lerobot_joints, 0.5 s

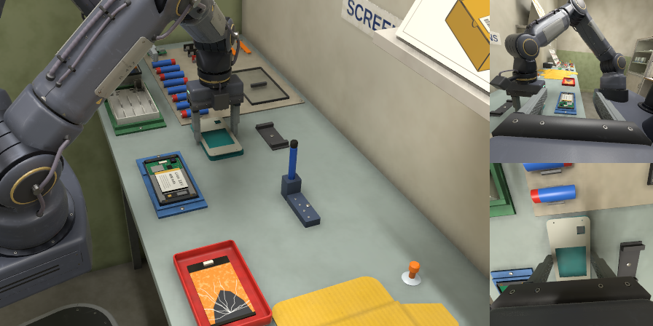R joints -11 49 13 91 -36 55 -31, 490 -48 22, 0 0 -100, 97 -23 0, 73. L joints 20 37 2 110 53 89 -148, 371 101 163, -20 -98 0, -98 20 0, 94. Torso joints 498. Base. Camera -14 -908 640, 46 68 -58, 83 -55 1
{"right_j1.pos": -11.3, "right_j2.pos": 48.7, "right_j3.pos": 13.5, "right_j4.pos": 90.9, "right_j5.pos": -36.2, "right_j6.pos": 54.9, "right_j7.pos": -31.2, "right_grip.pos": 66, "left_j1.pos": 20.3, "left_j2.pos": 37.3, "left_j3.pos": 1.7, "left_j4.pos": 109.7, "left_j5.pos": 52.9, "left_j6.pos": 88.6, "left_j7.pos": -147.6, "left_grip.pos": 85, "t1.pos": 498.3, "forward.pos": 0.0, "left.pos": 0.0, "turn_left.pos": 0.0}

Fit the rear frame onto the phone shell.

{"right_j1.pos": -9.9, "right_j2.pos": 38.1, "right_j3.pos": 13.9, "right_j4.pos": 104.8, "right_j5.pos": -35.7, "right_j6.pos": 51.6, "right_j7.pos": -29.6, "right_grip.pos": 57, "left_j1.pos": 20.3, "left_j2.pos": 37.3, "left_j3.pos": 1.7, "left_j4.pos": 109.7, "left_j5.pos": 52.9, "left_j6.pos": 88.6, "left_j7.pos": -147.6, "left_grip.pos": 85, "t1.pos": 498.4, "forward.pos": -0.1, "left.pos": -0.1, "turn_left.pos": 0.0}
